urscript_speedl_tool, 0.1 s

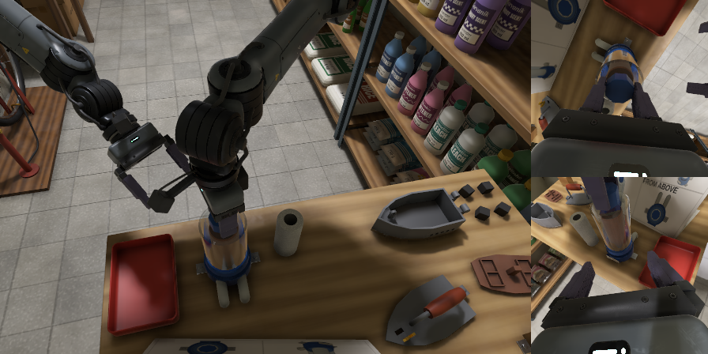R -172 534 380, 63 58 -52, -64 0 -77, 94. L -58 502 292, 0 100 0, -46 0 89, 46. Base. Camera 710, 3 79 61, 100 -4 0

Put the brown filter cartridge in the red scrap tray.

speedl(in_tool([0.000, 0.000, 0.000, 0.00, 0.00, 0.00]), a=5) # right
rq_move(0) # right
speedl(in_tool([-0.004, 0.001, -0.010, -0.01, 0.00, -0.52]), a=5) # left
rq_move(156) # left
set_base([0.000, 0.000, 0.00])
